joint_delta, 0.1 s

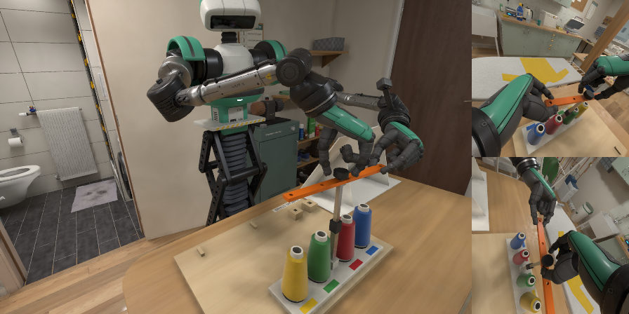R joints 68 31 -54 66 76 -69 -23, 619 -148 271, -1 -1 -100, 67 74 -1, 22, tips 15 21 124, 15 73 125, 6 44 74, -10 41 66, -21 39 59. L joints 61 18 -58 54 100 -40 15, 638 -31 253, -16 -80 -58, -98 20 0, 4, tips 16 -34 124, 16 -61 126, 7 -45 63, -10 -43 56, -22 -42 51. Torso joints 428. Base. Camera 842 -545 464, -78 51 -36, 56 83 -5

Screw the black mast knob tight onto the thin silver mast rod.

R523455521387585443278499t500500500i500500500m500500500r500499500l501500499 L500501500502500500501496t501483494i503517494m500500500r500500500l500500500 B500500500
